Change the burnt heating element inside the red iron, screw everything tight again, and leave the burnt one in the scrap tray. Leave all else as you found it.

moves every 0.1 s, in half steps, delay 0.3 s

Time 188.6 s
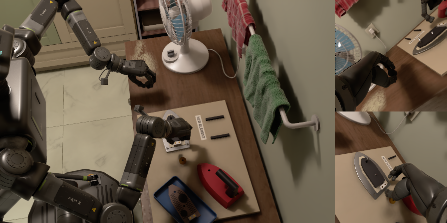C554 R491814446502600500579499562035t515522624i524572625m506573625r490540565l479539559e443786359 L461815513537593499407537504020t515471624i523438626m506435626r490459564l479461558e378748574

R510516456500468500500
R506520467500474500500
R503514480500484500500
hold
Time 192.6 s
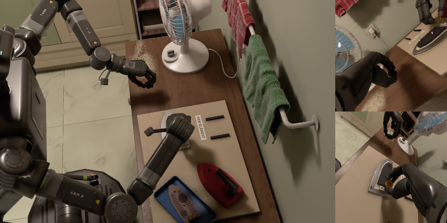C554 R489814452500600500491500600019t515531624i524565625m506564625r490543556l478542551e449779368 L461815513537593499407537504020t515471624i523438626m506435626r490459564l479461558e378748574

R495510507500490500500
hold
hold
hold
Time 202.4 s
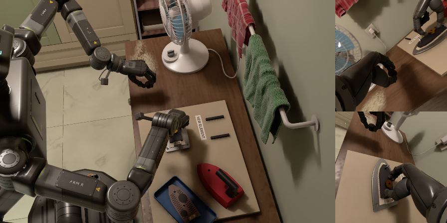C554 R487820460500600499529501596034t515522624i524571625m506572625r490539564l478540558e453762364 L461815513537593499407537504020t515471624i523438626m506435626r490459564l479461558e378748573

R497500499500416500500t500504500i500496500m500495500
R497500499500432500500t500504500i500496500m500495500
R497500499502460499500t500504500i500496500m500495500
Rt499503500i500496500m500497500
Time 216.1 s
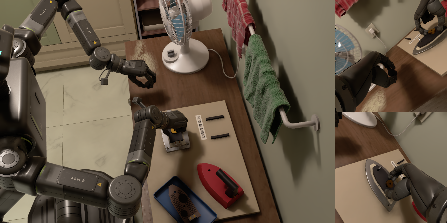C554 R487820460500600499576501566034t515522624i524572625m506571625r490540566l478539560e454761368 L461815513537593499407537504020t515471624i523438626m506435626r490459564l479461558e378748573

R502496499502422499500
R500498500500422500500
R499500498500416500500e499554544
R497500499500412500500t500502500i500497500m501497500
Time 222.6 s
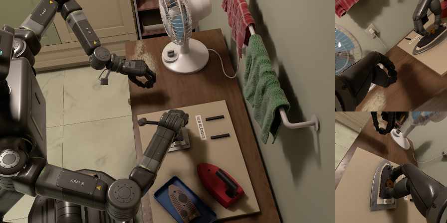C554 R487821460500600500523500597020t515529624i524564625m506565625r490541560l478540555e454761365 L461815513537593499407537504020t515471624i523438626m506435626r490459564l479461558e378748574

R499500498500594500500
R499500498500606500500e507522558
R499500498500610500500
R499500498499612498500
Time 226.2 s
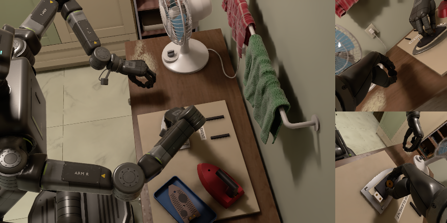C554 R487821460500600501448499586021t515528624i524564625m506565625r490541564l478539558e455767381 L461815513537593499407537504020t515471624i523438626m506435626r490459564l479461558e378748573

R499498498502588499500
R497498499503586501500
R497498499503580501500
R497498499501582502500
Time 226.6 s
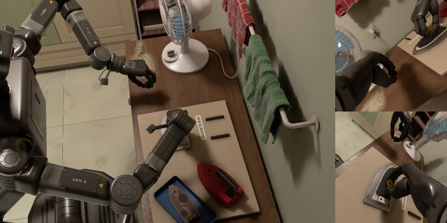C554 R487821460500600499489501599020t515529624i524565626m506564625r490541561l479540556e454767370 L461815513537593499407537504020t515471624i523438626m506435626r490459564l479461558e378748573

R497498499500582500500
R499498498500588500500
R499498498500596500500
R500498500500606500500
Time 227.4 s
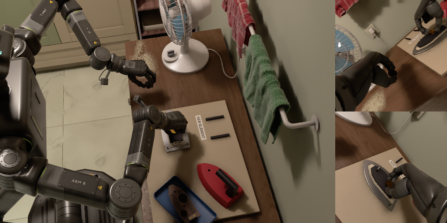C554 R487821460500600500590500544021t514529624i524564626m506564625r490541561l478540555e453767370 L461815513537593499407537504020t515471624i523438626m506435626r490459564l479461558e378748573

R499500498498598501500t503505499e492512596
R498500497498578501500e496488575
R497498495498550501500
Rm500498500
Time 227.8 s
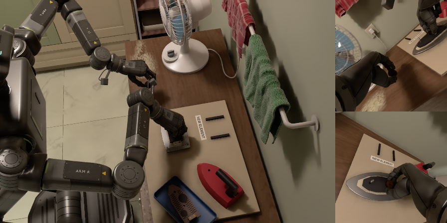C554 R487821460500600501595500470021t514528624i523564626m506564625r490541560l479540555e454773388 L461815513537593499407537504020t515471624i523438626m506435626r490459564l479461558e378748573

Rt500504499
hold
hold
Rt499502500i500499500m500499500e502492503
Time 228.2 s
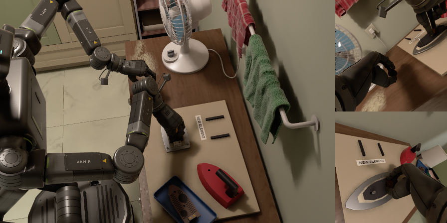C554 R487821460501600501578500438020t517529624i523563625m506565625r490541560l479540555e453771398 L461815513537593499407537504020t515471624i523438626m506435626r490459564l479461558e378748573

R498496497500496500500t500501500i500499500m500501500e505482497
R498496497500472500500t500499500i500501500e511472475
R498494497500442500500t500498500i500502500m500502500
R498494497500412500500t500498500i500503500m500503500
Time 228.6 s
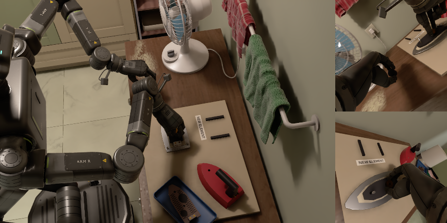C554 R487821460500600500578500438021t517528624i524564626m506564625r490541560l479540555e453771398 L461815513537593499407537504020t515471624i523438626m506435626r490459564l479461558e378748573

R498494497500394500500t500497500i500503500m500503500
R498496497500386500500t499496500i500506500m500505500r500500502l500500502
R499496498500384500500
R499496498502384499500t499498500m500503500
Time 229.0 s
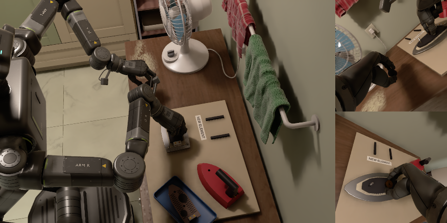C554 R487820460500600500597500477025t517526624i524566626m506567625r490541560l479540555e455766389 L461815513537593499407537504020t515471624i523438626m506435626r490459564l479461558e378748573

R499496498503388501500t499499500r499500502l500500502e492474433
R499498498503400501500
R502496499502414499500r500500502l500500502
R500496500502420499500r500500502
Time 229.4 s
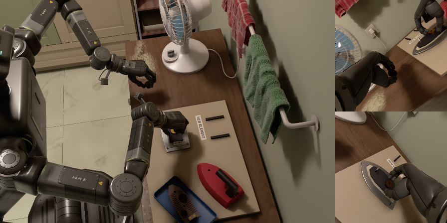C554 R487820460500600499584501554034t516523624i524572626m506571625r490541562l479540557e455763370 L461815513537593499407537504020t515471624i523438626m506435626r490459564l479461558e378748573

R502496499502424499500l500499501
R501498497500424500500r500499501
R499500498500424500500t499502500i500497500m500498500r500499501
R497500499503424501500t499505500i500493500m500495500
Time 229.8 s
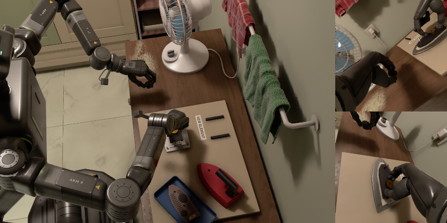C554 R487820460500600500539501592034t516522624i524572626m506572625r490541565l478540559e454759364 L461815513537593499407537504020t515471624i523438626m506435626r490459564l479461558e378748573

R497500499503426501500m500495500
R497500499502446499500t500505500i500495500m500495500
Rt500502499i500497499m500499499
Rt501504499i500496499m500498499r500500498l501500499
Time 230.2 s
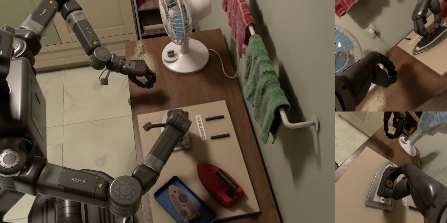C554 R487821460499600500489500599027t515525624i524567626m506568625r490540566l478539559e454763368 L461815513537593499407537504020t515471624i523438626m506435626r490459564l479461558e378748574

Rr500500497l501500497
R498498497498522501500r500500497
R499498498498548501500r500500497e498482467
R498498497500566500500t500504499r500501498l500501498
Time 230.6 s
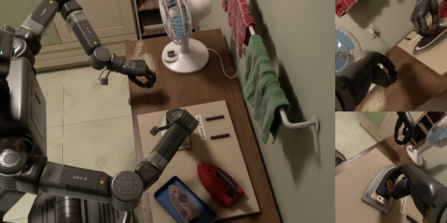C554 R487821460500600501472499596021t515528624i524564625m506565624r490540565l479539559e455765373 L461815513537593499407537504020t515471624i523438626m506435626r490459564l479461558e378748574

R498498497502572499500m500499500r500501498
R499498498502574499500
R497498499500576500500e496496481
R497498499500578500500e491536491
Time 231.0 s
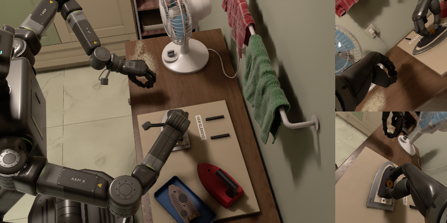C554 R487821460500600500504500600021t515529624i524564625m506565625r490540561l479540555e454762368 L461815513537593499407537504020t515471624i523438626m506435626r490459564l479461558e378748574

R499498498500582500500e488562502
R501498497502592499500t502502500m500497499
R501498497502594499500
R501496497502586499500t501502500
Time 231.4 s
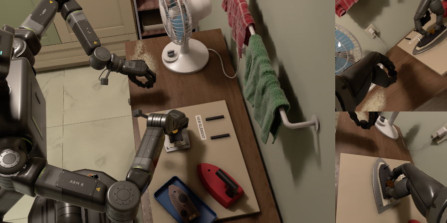C554 R487821460500600500554500584020t514529624i524563625m506566625r490541561l479540555e453762364 L461815513537593499407537504020t515471624i523438626m506435626r490459564l479461558e378748574

R501498497500570500500
R500498496500540500500
Rm500498499
hold
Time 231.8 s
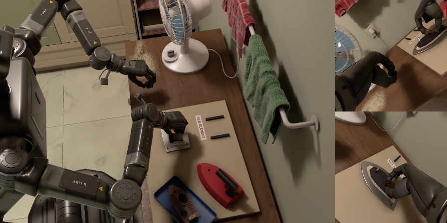C554 R487821460500600501592500539020t515529624i524563625m506565625r490541561l479540555e453771370 L461815513537593499407537504020t515471624i523438626m506435626r490459564l479461558e378748574

R498498497
hold
Rt501510497i498494498m500494498
Rt502520493i498489496m499490496r500501499l500500499
Rt503526490i497486495m499487494r500501498l500501498
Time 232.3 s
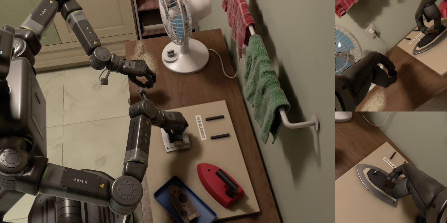C554 R487821460500600501596500528019t515529624i524563625m506565625r490541561l479540555e453772373 L461815513537593499407537504020t515471624i523438626m506435626r490459564l479461558e378748573

Rr500501497
R500496496500518500500i497486495m500488495l500501498
R500498496500544500500t502524491r500501498l500501498e504502539
R499498498500562500500
R498496501500566500500
R497498499500550500500
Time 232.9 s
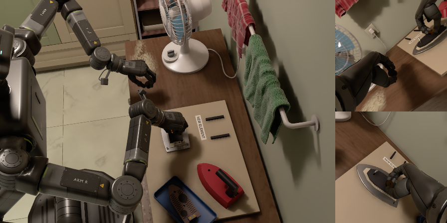C554 R487821460500600500597500524017t515531623i524562625m506563624r490542558l478541553e453773374 L461815513537593499407537504020t515471624i523438626m506435626r490459564l479461558e378748573

R497498499499524498500
hold
R498498497
Rt506524491m500487494r499501499
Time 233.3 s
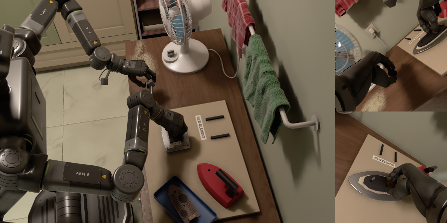C554 R487821460500600501599500484017t513531623i524562625m506564624r490543557l478542551e453774384 L461815513537593499407537504020t515471624i523438626m506435626r490459564l479461558e378748573

hold
hold
R498496497501514502500
R499498498501528502500t506526490m499486494
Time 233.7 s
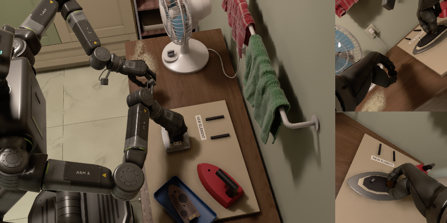C554 R487821460501600500598499482017t513531623i524562625m506564624r490543557l478542551e453775385 L461815513537593499407537504020t515471624i523438626m506435626r490459564l479461558e378748573

R497498499500534500500
R497498499499534498500
R496498497500522500500
hold
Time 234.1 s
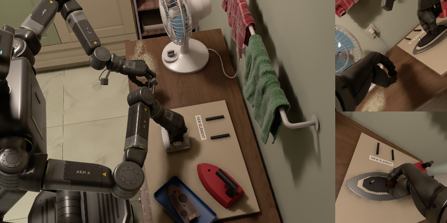C554 R487821460500600500596500473017t514531623i524562625m506563624r489543556l478542551e453775387 L461815513537593499407537504020t515471624i523438626m506435626r490459564l479461558e378748573

R498496497500502500500
hold
hold
R499498498500514500500e502494515
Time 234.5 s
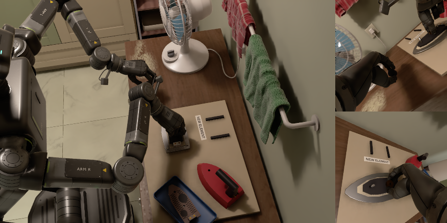C554 R487821460500600500591500459016t514531623i524562625m505563624r489543556l478542551e452776392 L461815513537593499407537504020t515471624i523438626m506435626r490459564l479461558e378748573

R499498498500530500500t507527490i497485495e502486529
R499498498500538500500e503480535
R497498499500536500500t507527489e502480533
R496498497500524500500
hold
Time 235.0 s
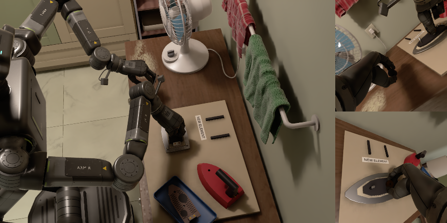C554 R487821460500600500587500450016t513531624i524562625m505563624r489543556l478542551e452775394 L461815513537593499407537504020t515471624i523438626m506435626r490459564l479461558e378748573

R498498497
hold
hold
Rt504514496i499492498m500492497e501494502
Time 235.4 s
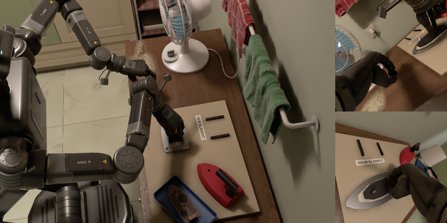C554 R487821460500600500577500436016t513531623i524562625m505563624r489543556l478542551e453773398 L461815513537593499407537504020t515471624i523438626m506435626r490459564l479461558e378748573

Rt499500500i500499500m500499500
Rt500499500i500501500m500501500e503488501
R499498498t500499500i499502500m500502500
Rt501499500i499502500m500502500
Rt501498500i500502500m500503500
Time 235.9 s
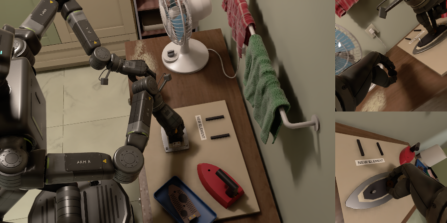C554 R487821460500600500577499436018t513530624i524562626m505564625r489543556l478542551e453772398 L461815513537593499407537504020t515471624i523438626m506435626r490459564l479461558e378748573

Rt501491500i500509499m500508500r500498503l501498502
Rt502492500i500509499m501507500r500499503l500499503
Rt501495500i500506500m501504500r500498506l501498505
Rt501499500l500500504
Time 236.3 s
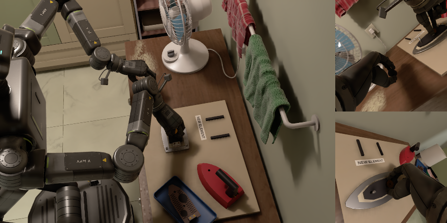C554 R487821460500600500577500436023t513528624i524565626m505567625r489543556l478542551e453771398 L461815513537593499407537504020t515471624i523438626m506435626r490459564l479461558e378748573

R498496497r500500504l500500502
R499496494500496500500t501503500i500498500m500499500r500499504l501499503e503490494
R499496494500478500500t500505501i500495500m500496501l501499503e508484477
R498498497500456500500i500495500
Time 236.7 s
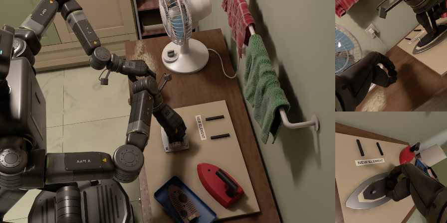C554 R487821460500600500577500436038t514521624i524573625m506573625r490541562l478540556e453771398 L461815513537593499407537504020t515471624i523438626m506435626r490459564l479461558e378748573

R498498497500442500500t500504500i500495500m500496500
R498498497502440499500t500505500i500495500m500495500
R498498497502458499500t500506500i500495500m500495500
R497498499500482500500t500500499i500495500m500495500
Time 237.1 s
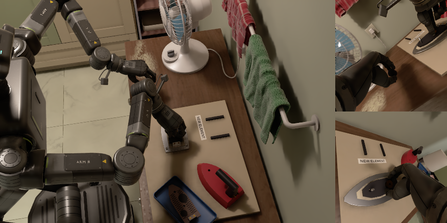C554 R487821459500600499586500448030t515525625i524569625m506570626r490540566l479539559e454769394 L461815513537593499407537504020t515471624i523438626m506435626r490459564l479461558e378748573

Ri500495500m500495500
R499498498500502500500t500499500i500499500m500495500
R499498498500522500500t501512498i499495498m500496498r500500499l500500499e499498519
R497500499501544502500t502525493i498490496m500492495r500500497l500500497
